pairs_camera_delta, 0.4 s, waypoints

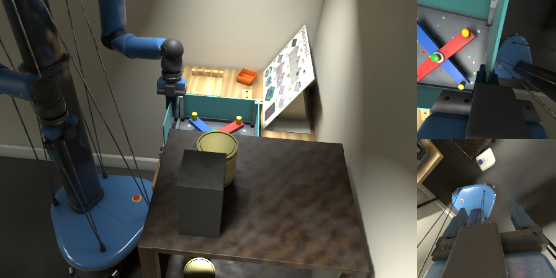R -422 45 1184, 10 78 62, -55 56 -62, 94. L -129 -94 1353, -5 88 47, -99 -9 6, 8. Base. Camera 1043, 2 -73 -69

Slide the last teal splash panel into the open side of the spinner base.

R: position x=+0 y=+0 z=+0 | L: position x=-2 y=+27 z=+26 rotation rx=-0.1 ry=+0.0 rz=+0.0 grip=-8
